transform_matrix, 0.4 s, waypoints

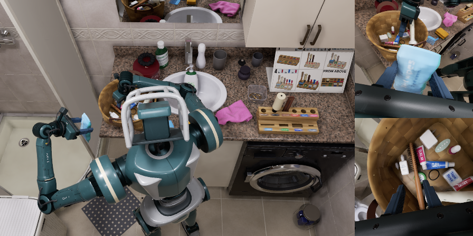R 511 -12 1019, 16 19 -97, 31 -94 -13, 38. L 397 200 1131, 14 -77 -63, -98 -18 0, 61. Base. Camera -460 182 2327, 48 -25 -84, -49 -87 -2
right matrix: 0.936 0.314 0.158 0.511 0.283 -0.940 0.191 -0.012 0.208 -0.134 -0.969 1.019; gripper: 0.038
left matrix: 0.106 -0.984 0.140 0.397 -0.616 -0.176 -0.768 0.200 0.781 -0.005 -0.625 1.131; gripper: 0.061
base: 0.000 0.000 0.000

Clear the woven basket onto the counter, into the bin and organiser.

right matrix: 0.953 0.302 -0.023 0.514 0.303 -0.947 0.102 -0.008 0.010 -0.104 -0.994 0.999; gripper: 0.034
left matrix: 0.106 -0.984 0.140 0.397 -0.616 -0.175 -0.768 0.200 0.781 -0.005 -0.625 1.132; gripper: 0.059
